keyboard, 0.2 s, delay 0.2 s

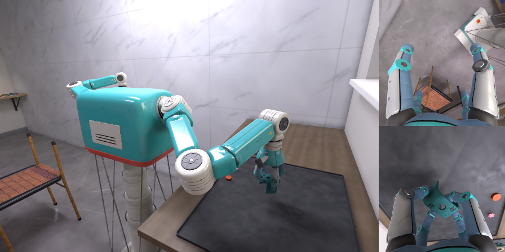R 251 411 576, 1 100 -1, -5 1 100, 54, tips 0 -35 123, 12 0 117, 0 33 123, -11 0 117. L -465 321 1364, 0 100 0, 87 0 -50, 126, tips 0 73 123, 73 0 123, 0 -73 123, -73 0 123. Base. Camera 509, -2 33 94, 100 5 0

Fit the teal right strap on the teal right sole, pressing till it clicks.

R> d10 w56 e4 x15
